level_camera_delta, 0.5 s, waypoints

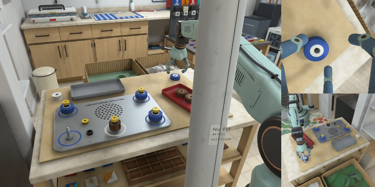R 192 456 1064, -5 95 32, 79 -16 59, 80, tips 0 -47 147, 41 24 147, -42 24 147. Base. Camera 524, 0 50 86, 100 0 0

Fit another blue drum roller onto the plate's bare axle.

R499531501501500500501t500499501i500500500m499501500
